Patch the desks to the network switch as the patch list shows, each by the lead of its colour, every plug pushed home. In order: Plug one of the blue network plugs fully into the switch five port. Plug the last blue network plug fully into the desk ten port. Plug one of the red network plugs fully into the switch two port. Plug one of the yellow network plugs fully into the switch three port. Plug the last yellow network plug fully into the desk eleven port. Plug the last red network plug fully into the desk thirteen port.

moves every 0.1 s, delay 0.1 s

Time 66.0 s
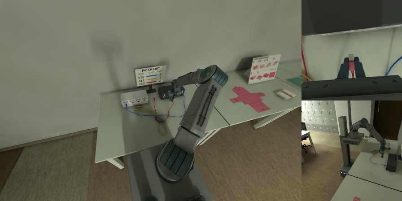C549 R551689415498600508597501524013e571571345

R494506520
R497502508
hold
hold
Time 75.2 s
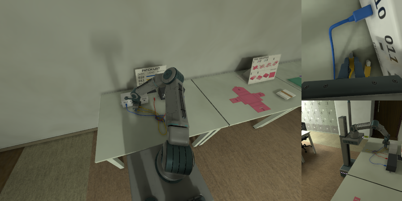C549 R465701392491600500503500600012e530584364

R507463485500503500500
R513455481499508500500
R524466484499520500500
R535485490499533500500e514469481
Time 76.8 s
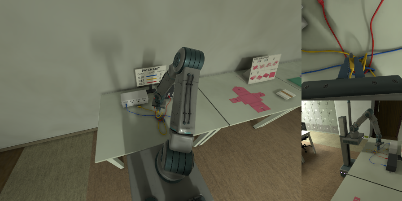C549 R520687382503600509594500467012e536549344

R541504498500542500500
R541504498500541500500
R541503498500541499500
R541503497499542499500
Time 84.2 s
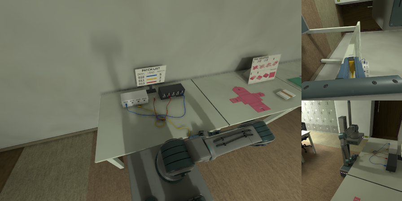C549 R576701324401517498483401498013e618609297

hold
hold
R501497500500500494500
R501491500501500487500e498467497
R500480500502500479500e492439496
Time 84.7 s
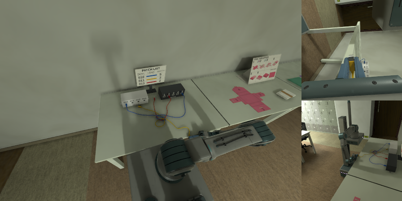C549 R576700323402519498481402498013e617607297

R500473502503498472500e482422500
R499474509505488470500e471422517
R498480517506477471500e463436534
R497488524507469474500e459452544
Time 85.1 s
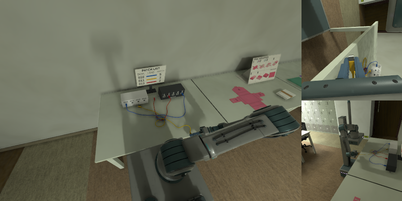C549 R576691325415553494448415491013e611578299

R497492528508465477500e457464545
R497494529511463480500e457470540
R498494530514462481500e458472532
R498494530516462483500e461474522
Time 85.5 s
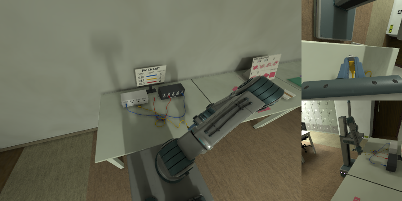C549 R575687336448580469436440452013e593561316

R497494531517462486500
R497494532518462489500
R497494533518461492500
R497494533517461496500
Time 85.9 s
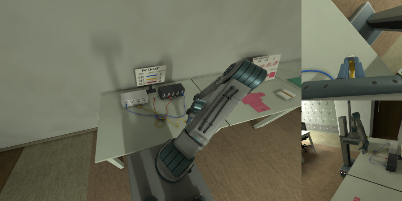C549 R574684349484595472466468412013e578551324

R496495534516460498500e494494499
R496496535513460500500e502500498
R496497535511459501500e507505499
R496498535508459502500e512509500
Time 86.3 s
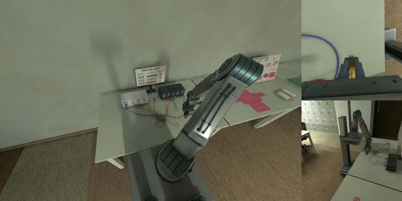C549 R573682364499599490521490403013e574548324

R496498535506459502500e515513502
R496498535504458501500e515517505
R496499535503458501500
R496500535502458500500
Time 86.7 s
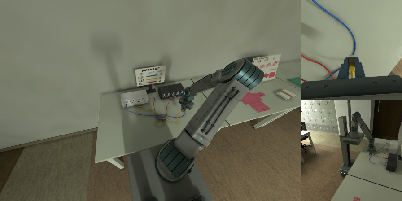C549 R571682378500600498574499432013e579554325

R496501536501459499500
R494502539501461499500
R492505543501464500500e507532519
R491510547501469500500e503538525
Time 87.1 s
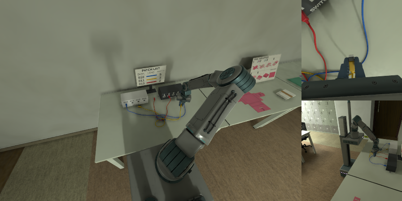C549 R569682394500600500599500485013e584563331

R489515551501476500500e496540530
R487517551501484500500e488540533
R487517548501491500500e483538531
R490513537501496500500e484530524
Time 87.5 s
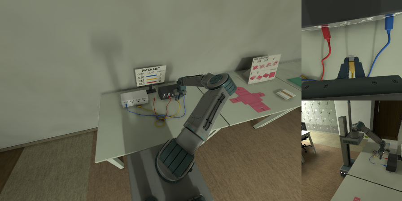C549 R564688414499600500598501521013e582580342

R493508525
R497504512
hold
hold
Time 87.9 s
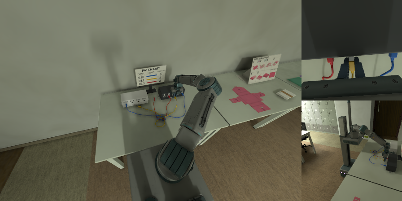C549 R561692426499600501597500525013e577590350

hold
hold
R498501504499499500500
R496502507499498500500
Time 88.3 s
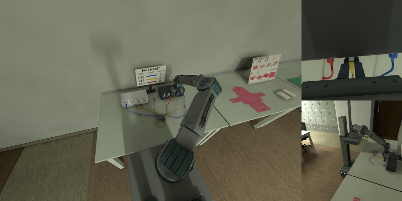C549 R561692426500600501597500525013e577589350

R495502508
R497501506
R499500507
R499500509
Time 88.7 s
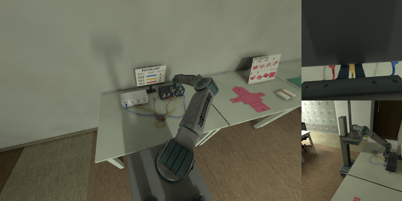C549 R560692429500600500596500527013e575592352

hold
hold
hold
R499500502500500500510
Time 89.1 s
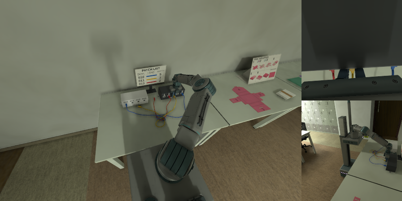C549 R560692431500600500596501527013e574594354

R499500502500500500507
hold
hold
R500501500502500501500
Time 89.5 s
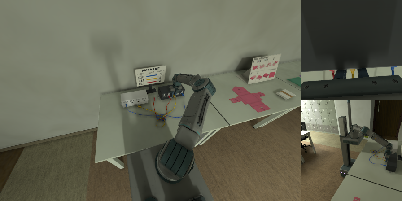C549 R560692431500600499596500526023e573594354

R501502498504500501500
R502503495505500501500
R502503493506501501500
R501502494505501501500
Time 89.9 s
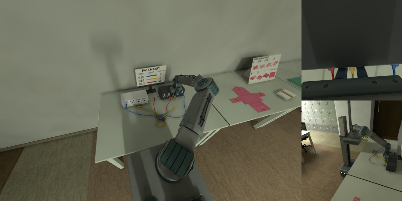C549 R560693430498600505597500526020e576592352

R500501497
R501500499
hold
hold
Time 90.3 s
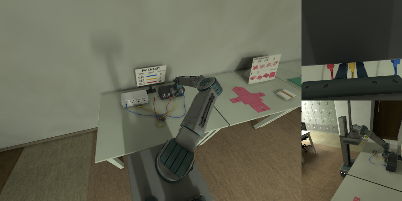C549 R561694428498600508597500526020e578590349

hold
R499500500
R498500500
hold
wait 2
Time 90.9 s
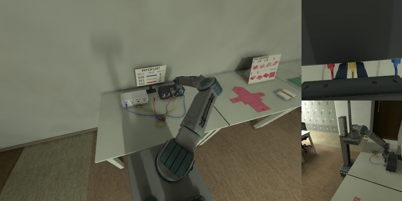C549 R560694428498600508597500526020e578590350

R500500500500500500481
hold
hold
hold
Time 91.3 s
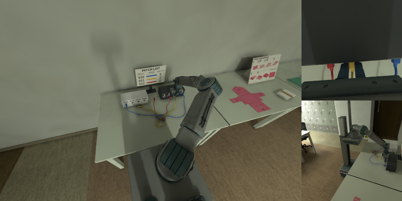C549 R560694428498600508597500525013e578590350

R499500502
R498499506
R497500511
R496500514
hold
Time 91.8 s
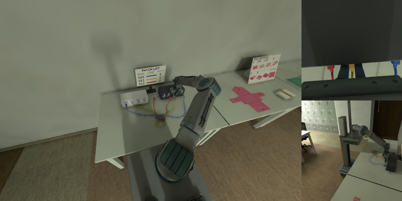C549 R560694430498600508597500526013e577591351

R499500504
R500500502
R500500501
hold
